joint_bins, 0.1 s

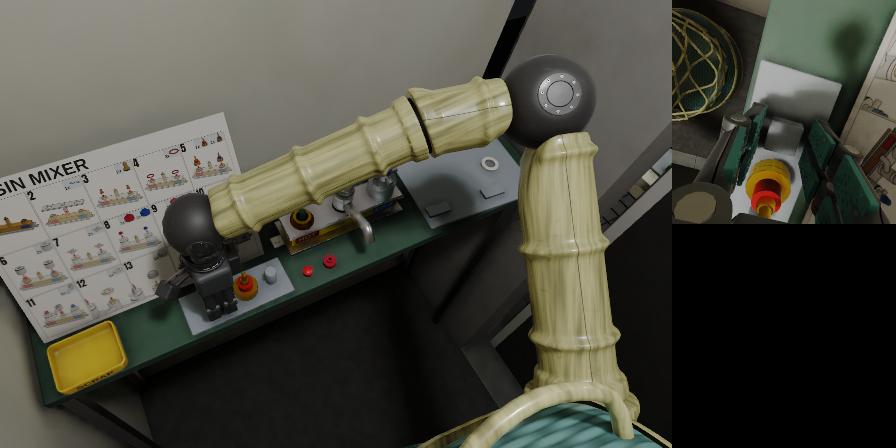R joints 126 8 71 111 -58 -68 -12, 526 191 33, -1 0 -100, 98 20 -1, 44. Torso joints 465. Base. Camera 147 155 832, 50 -22 -84, -29 -95 8

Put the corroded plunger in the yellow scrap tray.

130 130 132 126 131 123 126 99 127 128 128 128
